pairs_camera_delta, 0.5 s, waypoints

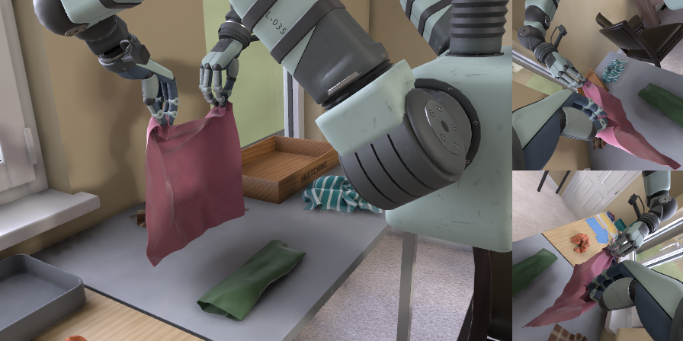R -63 -134 926, 1 95 30, -60 25 -76, 0, tips 13 40 101, 18 47 104, 3 49 104, -10 44 102. L -154 -84 795, 8 93 36, -53 35 -78, 0, tips 14 -39 102, 18 -49 105, 3 -48 104, -11 -45 102. Base. Camera 1223, -4 -94 -33

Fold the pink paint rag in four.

R: position x=+33 y=+9 z=-8 rotation rx=-0.1 ry=-0.9 rz=-0.3 thumb thumb_x=+2 thumb_y=+12 thumb_z=-6 index index_x=-1 index_y=-10 index_z=-4 middle middle_x=+1 middle_y=-4 middle_z=-2 ring ring_x=+0 ring_y=+0 ring_z=+0 | L: position x=+22 y=+14 z=-21 rotation rx=+0.0 ry=+0.8 rz=+0.2 grip=+1 thumb thumb_x=+1 thumb_y=-14 thumb_z=-7 index index_x=-1 index_y=+11 index_z=-4 middle middle_x=+0 middle_y=+4 middle_z=-2 ring ring_x=+0 ring_y=+0 ring_z=+0 | base forward=+0 left=+0 turn_left=+0.0
